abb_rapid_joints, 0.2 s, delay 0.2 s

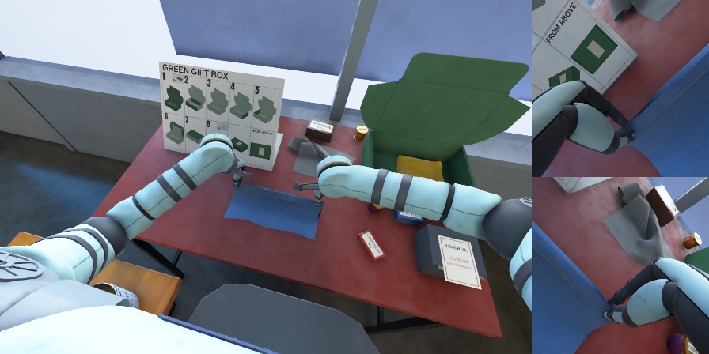R joints 63 27 -82 86 66 -82 105, 460 -31 860, -24 0 -97, 97 1 -24, 0, tips 13 31 105, 15 43 105, 6 38 54. L joints 23 31 -27 97 54 -96 64, 459 216 859, -24 -1 -97, -97 0 24, 0, tips 13 -33 103, 14 -47 104, 6 -38 53. Torso joints 344. Base. Head 15 52. Camera 84 20 1465, 56 16 -81, 26 -97 -1
T_ROB_R: MoveAbsJ [63.4,27.2,-82.0,86.3,65.7,-81.5,104.9], vmax, fine, tool0;
T_ROB_R: g_MoveTo 0.0;
T_ROB_R: Set_thumb [13.4,30.6,105.4];
T_ROB_R: Set_index [15.3,42.6,105.5];
T_ROB_R: Set_middle [5.5,37.7,53.7];
T_ROB_L: MoveAbsJ [22.9,31.5,-27.3,97.5,54.0,-96.2,63.7], vmax, fine, tool0;
T_ROB_L: g_MoveTo 0.0;
T_ROB_L: Set_thumb [13.3,-33.4,102.7];
T_ROB_L: Set_index [13.8,-46.5,103.5];
T_ROB_L: Set_middle [5.5,-37.8,53.0];
Set_torso [344.5];
Set_base [0.0,0.0,0.0];
Set_head [15.0,52.1];

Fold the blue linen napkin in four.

T_ROB_R: MoveAbsJ [63.5,21.6,-80.4,69.8,71.8,-75.0,90.5], vmax, fine, tool0;
T_ROB_R: Set_thumb [13.8,42.2,101.5];
T_ROB_R: Set_index [16.4,31.6,100.4];
T_ROB_R: Set_middle [5.5,37.5,52.9];
T_ROB_L: MoveAbsJ [29.6,28.1,-28.4,82.5,56.3,-93.2,58.1], vmax, fine, tool0;
T_ROB_L: Set_thumb [13.2,-35.5,102.1];
T_ROB_L: Set_index [13.6,-44.6,102.9];
T_ROB_L: Set_middle [5.5,-37.5,53.4];
Set_head [15.0,52.0];
